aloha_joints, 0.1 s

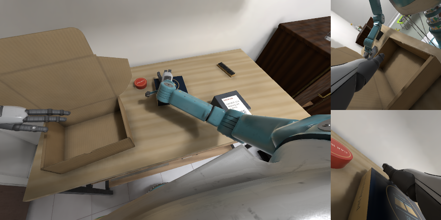R joints 35 20 -40 83 -27 -70 75, 617 -264 -4, 35 -22 -91, 77 -49 41, 0, tips 64 96 80, 23 81 105, 5 84 111. L joints 55 53 -37 93 97 -84 -70, 493 272 145, 17 -1 -99, 10 100 0, 30, tips 55 -104 74, 27 -144 97, 4 -153 102. Torso joints 291. Base. Camera 139 -30 534, 50 -24 -83, -42 -91 0
[0.965, 0.921, -0.653, 1.630, 1.694, -1.471, -1.227, 0.31, 0.055, -0.104, 0.074, 0.027, -0.144, 0.097, 0.004, -0.153, 0.102, 0.605, 0.348, -0.690, 1.450, -0.465, -1.229, 1.315, 0.00, 0.064, 0.096, 0.080, 0.023, 0.081, 0.105, 0.005, 0.084, 0.111, 0.291, 0.000, 0.000, 0.000]

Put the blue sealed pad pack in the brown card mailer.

[0.964, 0.921, -0.654, 1.630, 1.694, -1.471, -1.228, 0.31, 0.055, -0.104, 0.075, 0.027, -0.144, 0.097, 0.004, -0.153, 0.102, 0.536, 0.374, -0.713, 1.576, -0.488, -1.306, 1.331, 0.00, 0.063, 0.096, 0.080, 0.023, 0.080, 0.104, 0.005, 0.084, 0.111, 0.292, 0.000, 0.000, 0.000]
